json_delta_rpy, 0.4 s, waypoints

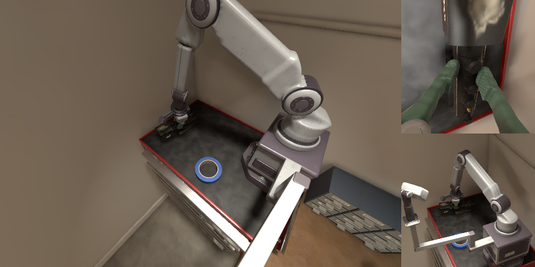R 440 107 77, 33 -12 -94, 86 -37 35, 27. Camera 50 400 543, 42 -50 -76, -77 -64 0

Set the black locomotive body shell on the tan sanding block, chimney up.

{"arm": {"position": {"x": -1.0, "y": -1.0, "z": -0.6}, "rotation": {"roll": 0.1, "pitch": 0.0, "yaw": -0.3}, "grip": 0.70}}
